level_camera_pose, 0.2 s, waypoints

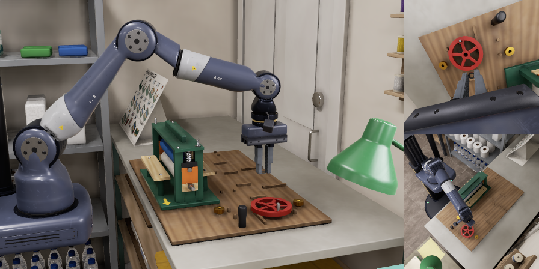R 159 411 1245, 1 100 0, -96 0 -29, 14. Base. Camera 1415, 0 25 97, 100 1 0
R540603561501600500404500471014 B500500500

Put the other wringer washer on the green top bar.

R520593579500600501404500471012
